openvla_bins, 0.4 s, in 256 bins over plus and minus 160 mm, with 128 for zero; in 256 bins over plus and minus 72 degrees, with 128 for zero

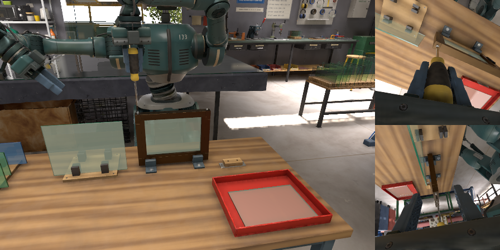R -403 -117 745, 62 61 50, -31 -40 86, 53. L -171 -181 763, -1 91 41, 93 -14 34, 29. Base. Camera 1279, 1 -91 -41

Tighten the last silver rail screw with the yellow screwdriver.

128 128 128 128 128 128 122 128 133 130 128 135 131 3 128 128 128
